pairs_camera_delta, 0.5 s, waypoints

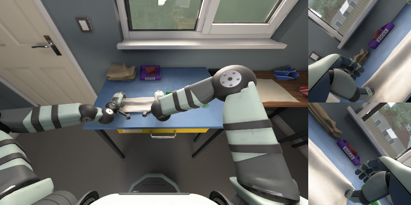R 17 -19 638, -2 16 99, -4 -99 16, 36, tips 13 15 104, 18 64 105, 3 64 106, -11 64 103. L -186 -8 630, 3 16 99, -4 99 -16, 36, tips 12 -15 105, 17 -64 106, 3 -64 105, -10 -63 102. Base. Head 0 49. Camera 1327, 0 -66 -75

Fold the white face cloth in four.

R: position x=+0 y=-6 z=+0 grip=+1 thumb thumb_x=+0 thumb_y=+0 thumb_z=+0 index index_x=+0 index_y=+0 index_z=+0 middle middle_x=+0 middle_y=+0 middle_z=+0 ring ring_x=+0 ring_y=+0 ring_z=+0 | L: position x=+0 y=-6 z=+0 rotation rx=+0.3 ry=+0.3 rz=-0.2 grip=-1 thumb thumb_x=+0 thumb_y=+0 thumb_z=+0 index index_x=+0 index_y=+0 index_z=+0 middle middle_x=+0 middle_y=+0 middle_z=+1 ring ring_x=+0 ring_y=+0 ring_z=+0 | base forward=+0 left=+0 turn_left=+0.0
